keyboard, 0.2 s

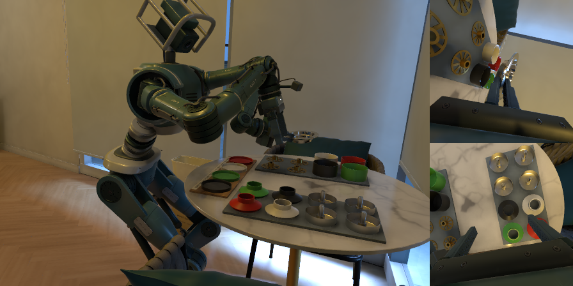R 210 214 1001, 32 94 -10, -31 0 -95, 110. L 292 270 1247, 91 28 30, 26 -96 9, 10. Base. Camera 1159, 1 24 97, 100 -4 0

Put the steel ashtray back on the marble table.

L> x10 B 10 -14 -3.9
